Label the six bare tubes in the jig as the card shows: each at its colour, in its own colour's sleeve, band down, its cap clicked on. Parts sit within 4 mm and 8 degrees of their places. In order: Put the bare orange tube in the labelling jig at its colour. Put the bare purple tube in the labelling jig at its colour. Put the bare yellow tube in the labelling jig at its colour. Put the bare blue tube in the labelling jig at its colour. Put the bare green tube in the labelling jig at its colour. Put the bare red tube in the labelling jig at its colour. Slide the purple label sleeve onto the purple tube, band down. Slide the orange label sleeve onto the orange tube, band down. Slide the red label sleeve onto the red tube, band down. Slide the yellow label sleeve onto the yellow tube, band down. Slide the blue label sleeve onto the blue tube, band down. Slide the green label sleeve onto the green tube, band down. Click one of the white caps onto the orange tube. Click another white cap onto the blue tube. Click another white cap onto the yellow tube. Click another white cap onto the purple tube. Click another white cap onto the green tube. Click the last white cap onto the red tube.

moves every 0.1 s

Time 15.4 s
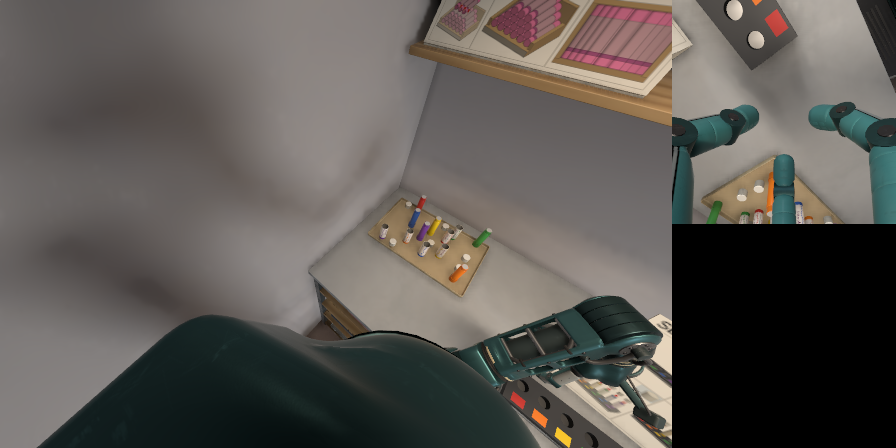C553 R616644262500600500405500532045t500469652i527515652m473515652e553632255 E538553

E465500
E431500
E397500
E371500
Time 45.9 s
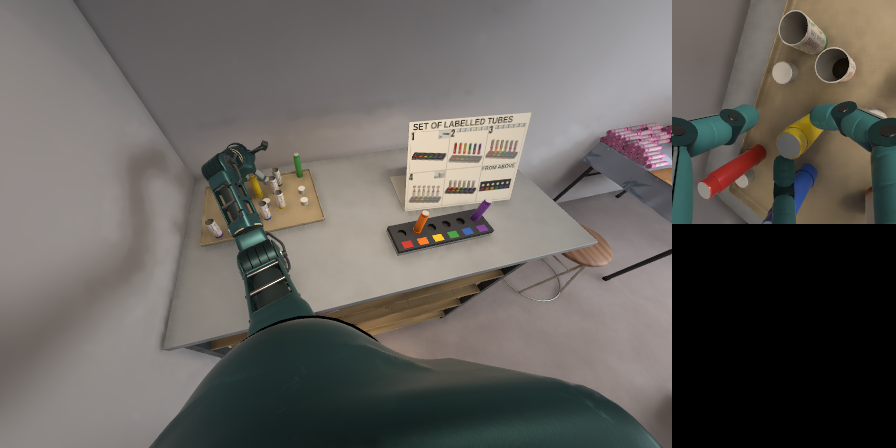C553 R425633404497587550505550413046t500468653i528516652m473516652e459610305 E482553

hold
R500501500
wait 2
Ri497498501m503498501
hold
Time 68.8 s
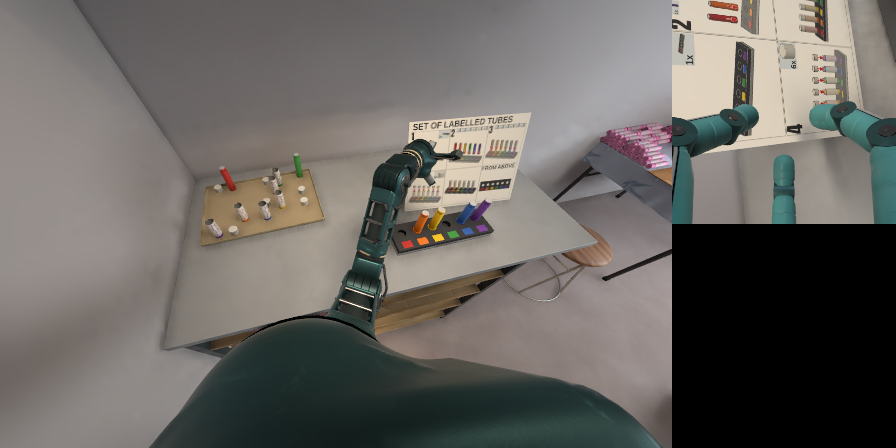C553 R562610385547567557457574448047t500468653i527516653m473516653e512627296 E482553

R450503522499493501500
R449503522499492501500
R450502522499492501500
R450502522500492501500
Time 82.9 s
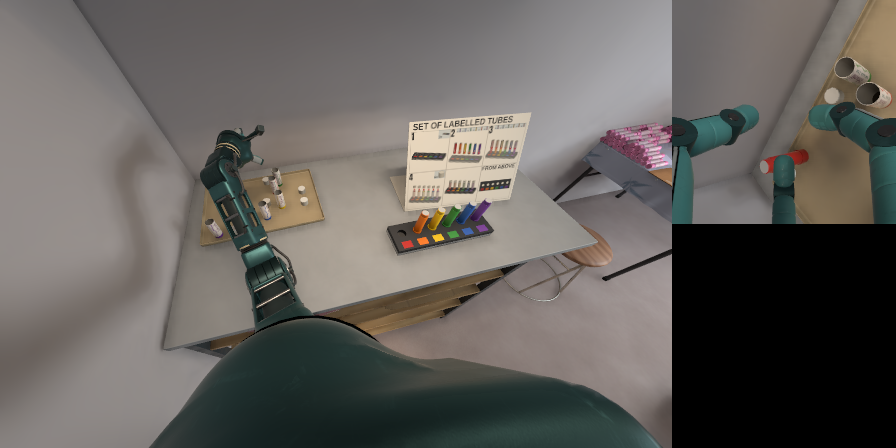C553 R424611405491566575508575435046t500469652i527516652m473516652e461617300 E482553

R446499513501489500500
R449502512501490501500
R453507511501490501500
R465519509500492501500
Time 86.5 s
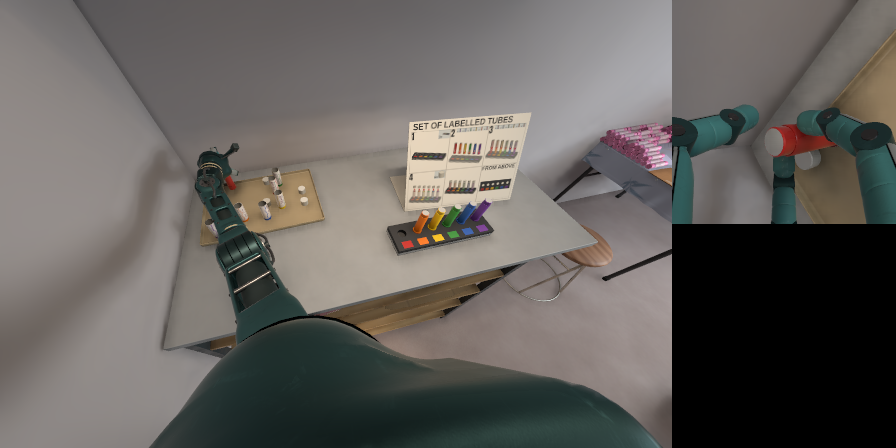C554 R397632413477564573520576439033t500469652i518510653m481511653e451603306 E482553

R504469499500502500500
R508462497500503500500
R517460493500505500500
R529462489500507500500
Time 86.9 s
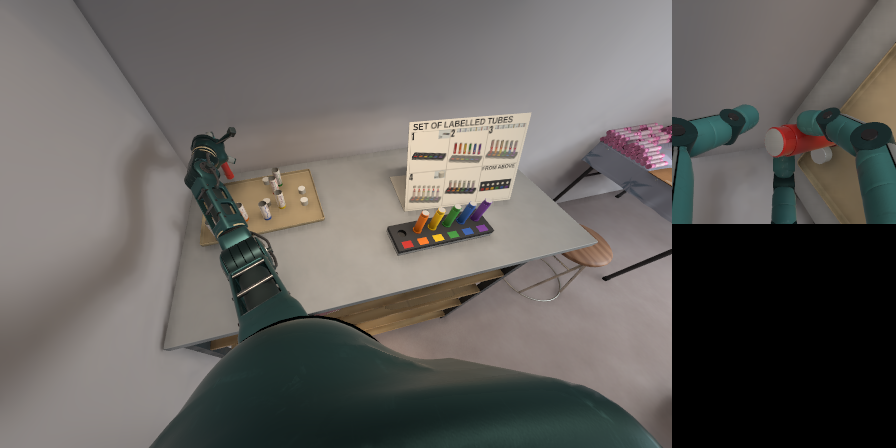C553 R402617411480564574516577438033t500469652i518510653m481511653e452606304 E482553

R540472485500509500500
R547482482500511499500
R551494481499512499500
R552499481500513500500
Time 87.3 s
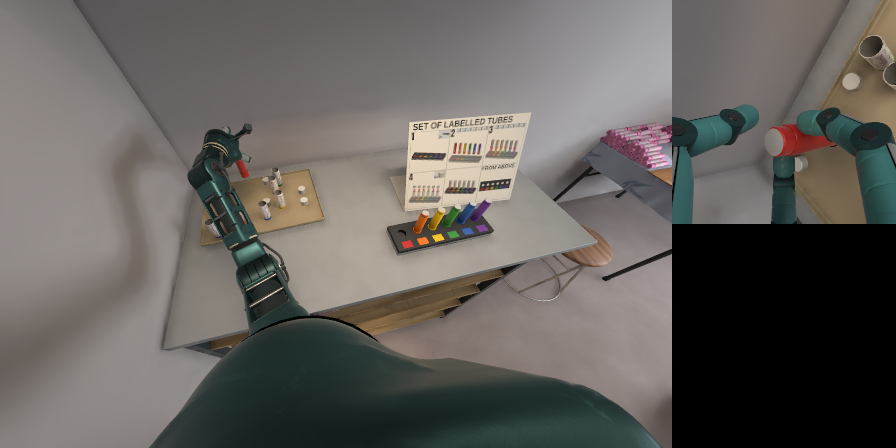C553 R421610403491565576507576436033t500469652i518510653m481511653e458616300 E482553

R553502481500513500500
R553502481500513499500
R553502481499513499500
R554502481500513499500
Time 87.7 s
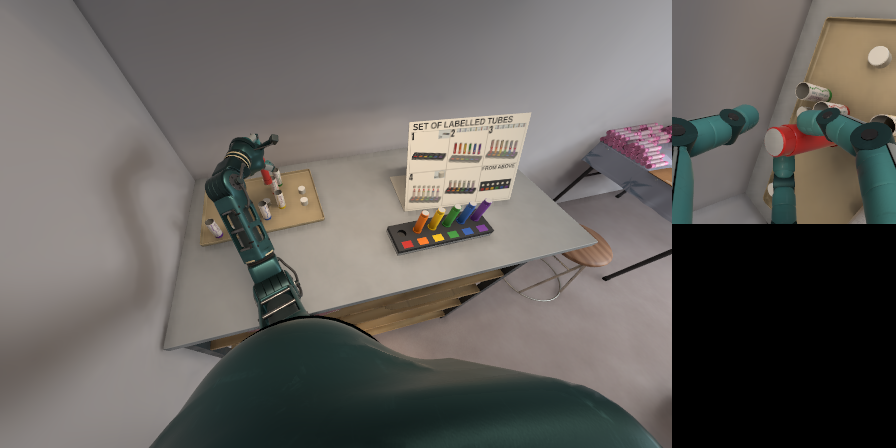C553 R443610395505565576496576436033t500469652i518510653m481511653e465625294 E482553

R554502481500513500500
R553503481500513500500
R553502481499513499500
R553502481499513499500
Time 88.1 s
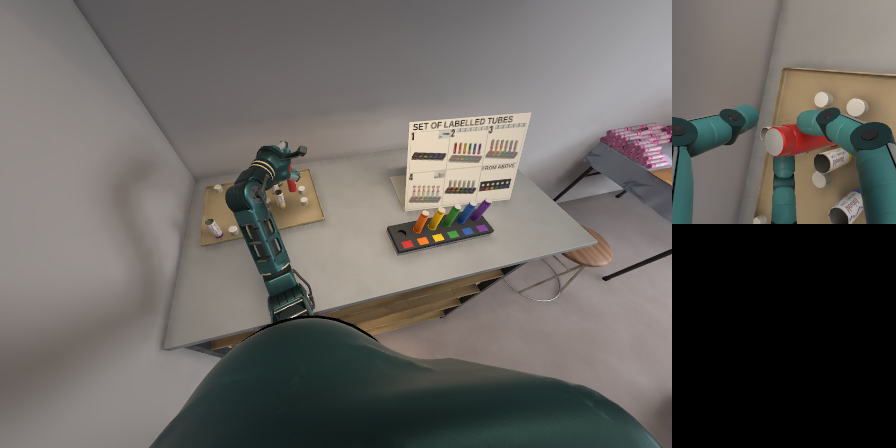C553 R465611387518565574485576437033t500469652i518510653m481511653e472631289 E482553

R553502481500513500500
R553502481500512500500
R553501481500512499500
R552501481500512499500
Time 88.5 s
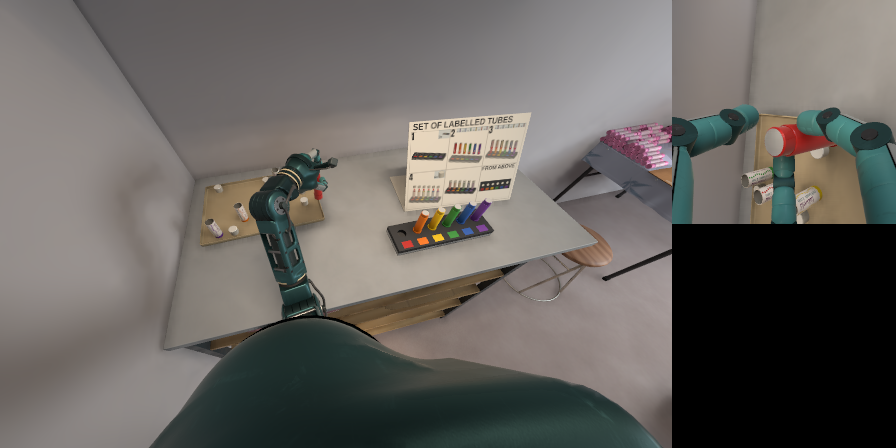C553 R487612378530564570475577441033t500469652i518510653m481511653e479636285 E482553

R552502481500513500500
R552502481500513500500
R552501481499512500500
R552501481499512499500
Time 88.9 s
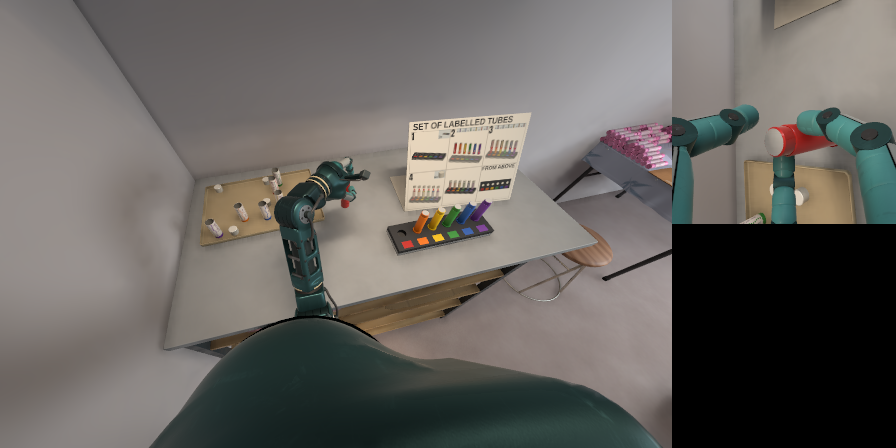C553 R509612370541565564465576446033t500469652i518510653m481511653e486639281 E482553

R552501482500512499500
R552502481500512499500
R552502481500512500500
R552502481500513500500
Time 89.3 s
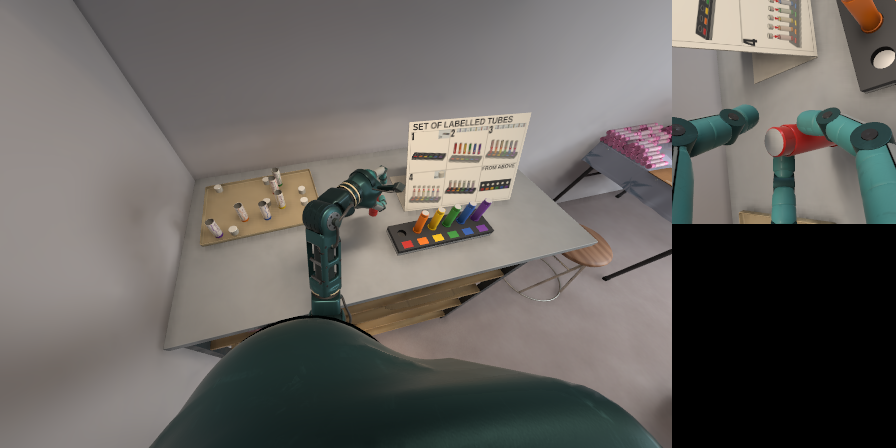C553 R531613362552565556456576453033t500469652i518510653m481511653e493640279 E482553

R552505482500513500500
R550510482500512499500
R542519484500510499500
R531526488500508500500
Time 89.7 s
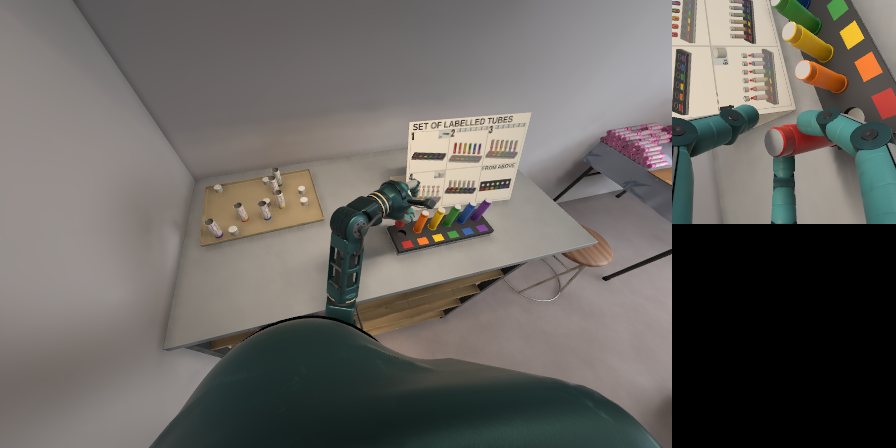C553 R550619354560565547449576460033t500469652i518510653m481511653e499642275 E482553

R518526493500505500500
R508520497
R502512500
hold
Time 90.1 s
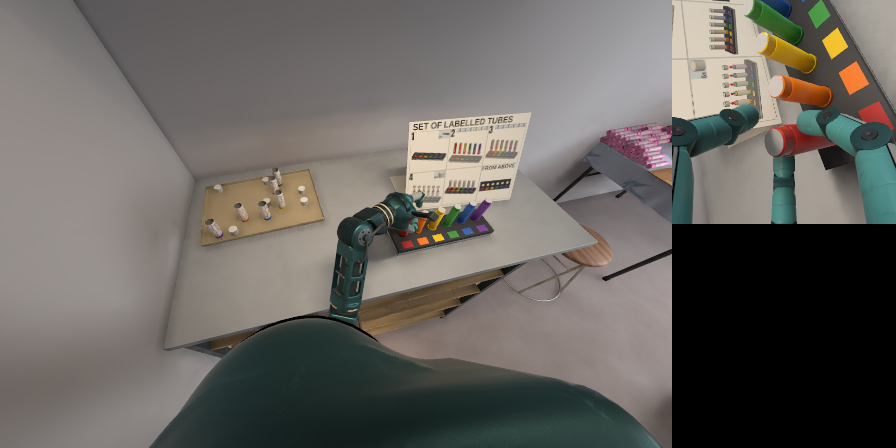C553 R554626353561564546448576462033t500469652i518510653m481511653e499644269 E482553

hold
hold
R498501500
R498502501
R498504501
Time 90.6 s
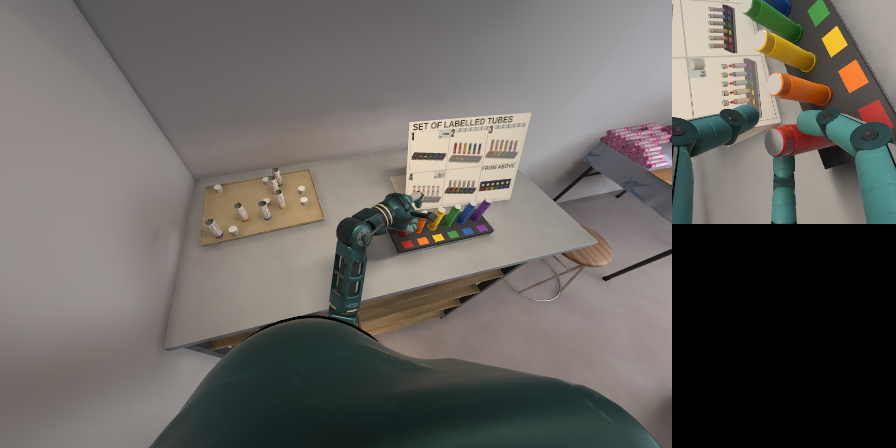C553 R554627353561564546448576461033t500469652i518510653m481511653e499644269 E482553

R499505501
R500506500
R500506500
R500507500
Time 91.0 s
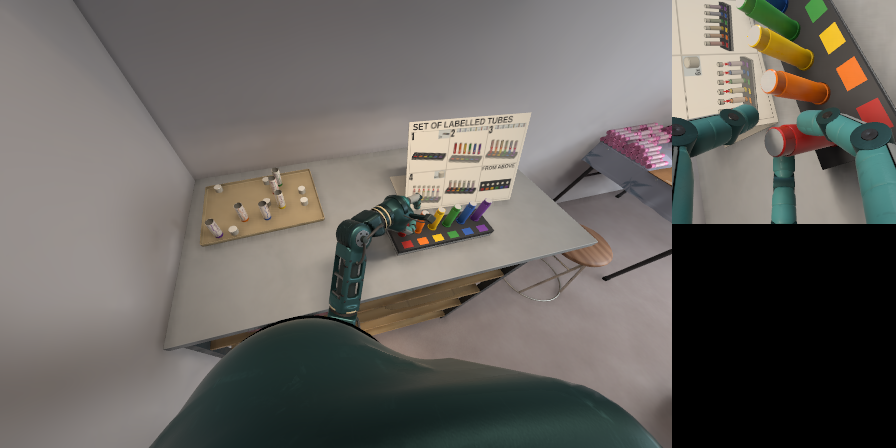C553 R553629353561565546448576461033t500469652i518510653m481511653e499644268 E482553

R500508500
R500508499
R500507499
R500504500
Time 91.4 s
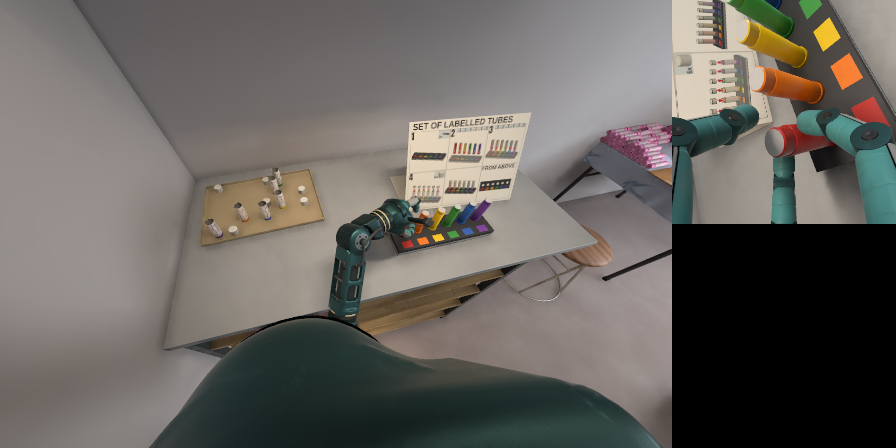C553 R553632353561564546448576461033t500469652i518510653m481511653e498645266 E482553

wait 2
Ri497498499m501499500
Ri499500500m500500501
Rt500499500i501500500m499500500
Rt500498500i502501500m499501499
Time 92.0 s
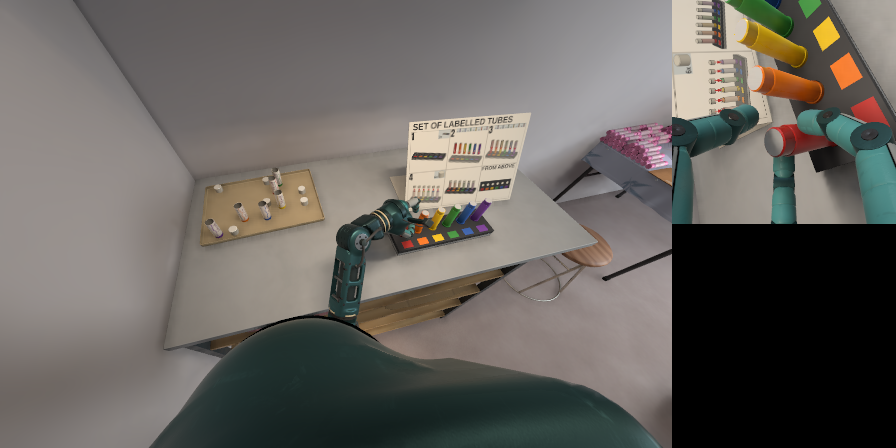C553 R553632353561564546448576462034t500468652i519511653m480511654e498645266 E482553

Rt500497500i502501500m498501499
R499499500t500496500i503502500m497501500
R497492499i503502500m497502500
R491485497t500499500i506503500m495503500
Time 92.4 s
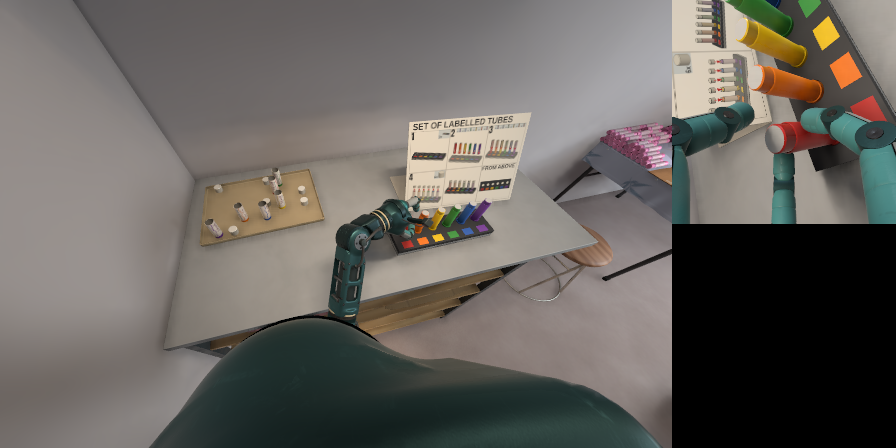C553 R553631353561564546448576461041t500464653i522513653m478513653e498645266 E482553

R478487491499500501500t500502500i506503499m494503499
R465493485498499502500t500504500m496502499
R454497480498498502500t500504500
R449499477498498502500
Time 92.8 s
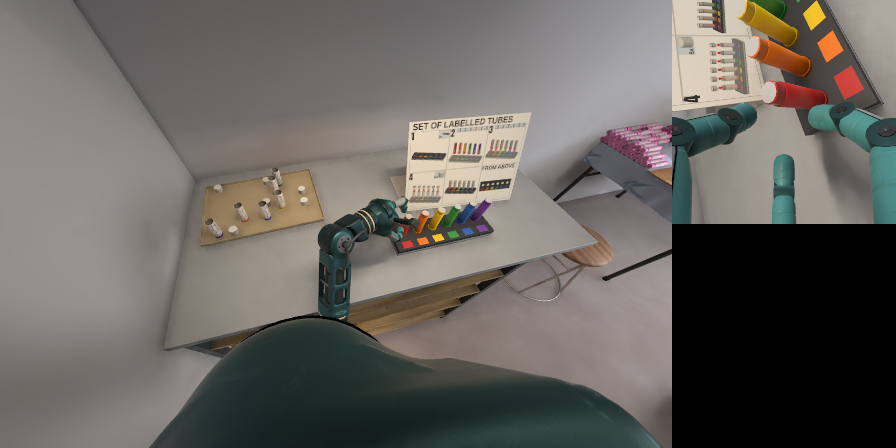C554 R540628348559566545448575459047t500468653i527516652m473516652e494645264 E482553

R447500476498497503500
R448500477497496504500
R448499477497495503500
R447500477497494503500
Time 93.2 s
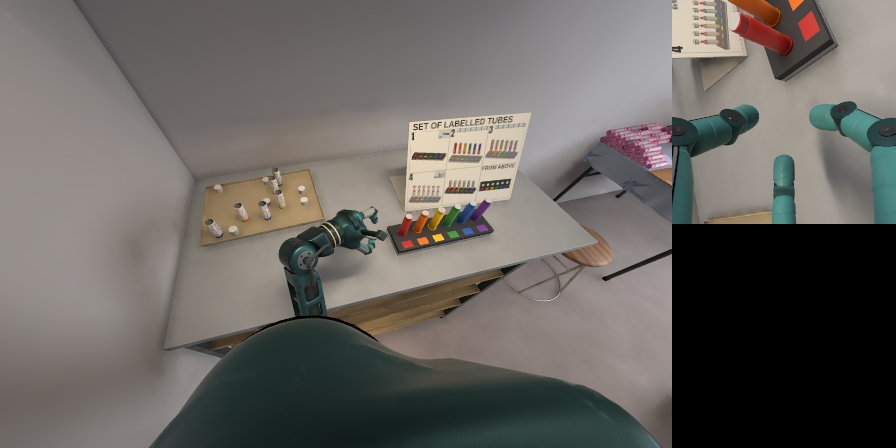C553 R518627338554570547447572454046t500469653i527516652m473516652e490646258 E482553

R447500477497494503500
R447500478496493503500
R445500482496492503500
R444499488497492503500
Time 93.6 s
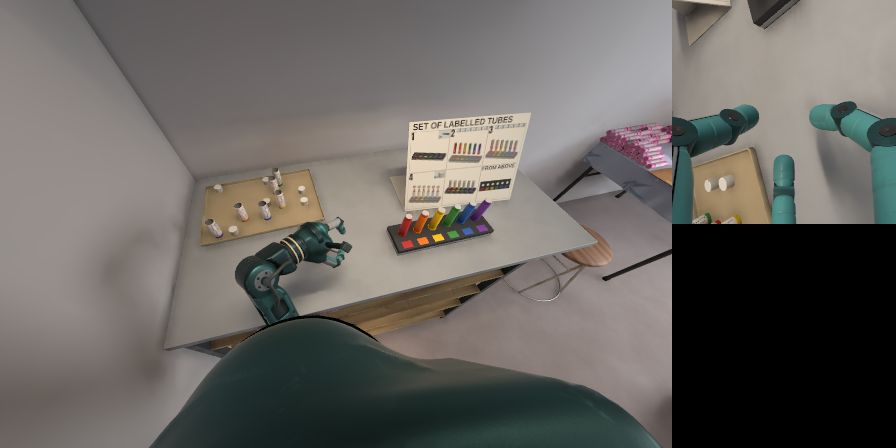C553 R495627330547573549450568446046t500469653i527516652m473516652e485646256 E482553

R443499495497491503500
R443500501496490503500
R443500507496490503500
R444500513496489503500
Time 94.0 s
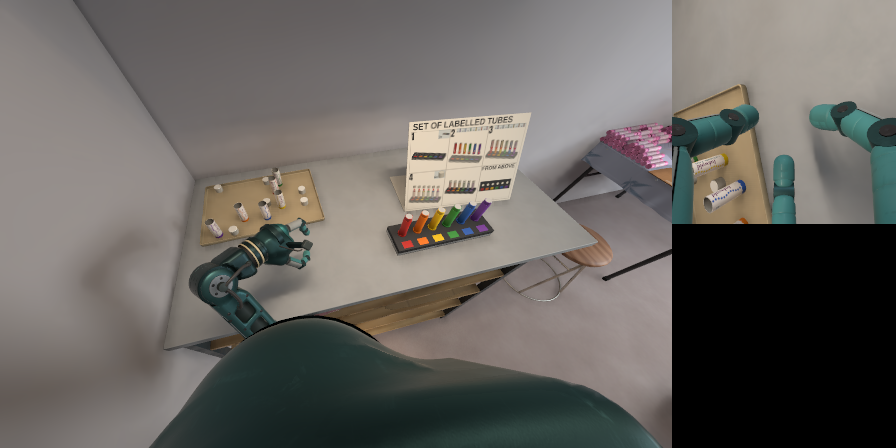C553 R472627330538577551455564437046t500469653i527516652m473516652e475644260 E482553

R445500517497488503500
R446499520497487503500
R447499521497487502500
R446499521497486502500
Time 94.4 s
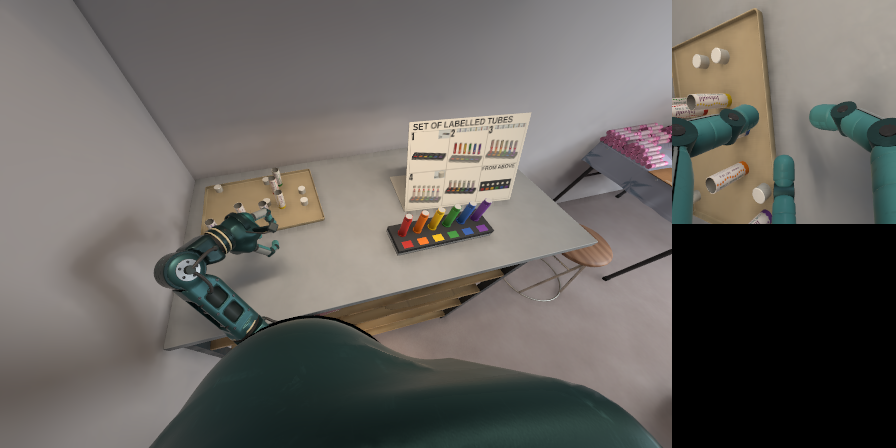C553 R449627338527580553465559428046t500469653i527516652m473516652e464639267 E482553

R446500521497485502500
R447499522497485502500
R447499522496484502500
R447499521496483502500
